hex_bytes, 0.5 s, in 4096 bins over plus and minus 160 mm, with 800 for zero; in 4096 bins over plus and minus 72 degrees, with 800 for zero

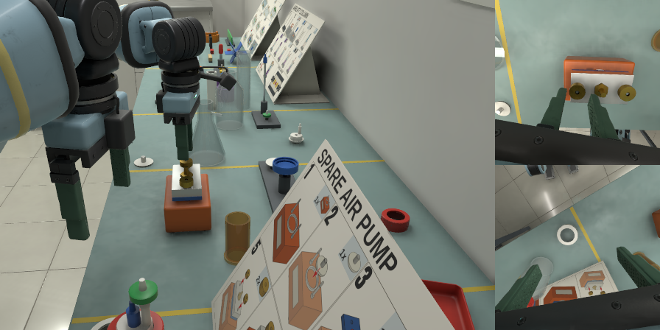R -171 287 469, 0 100 0, 15 0 99, 110. L -115 368 794, 0 100 0, -7 0 -100, 32. Base. Camera 494, 1 45 89, 100 -2 0

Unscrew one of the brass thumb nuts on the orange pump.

8008008008008008000008037FA8E6800800800B45800800800
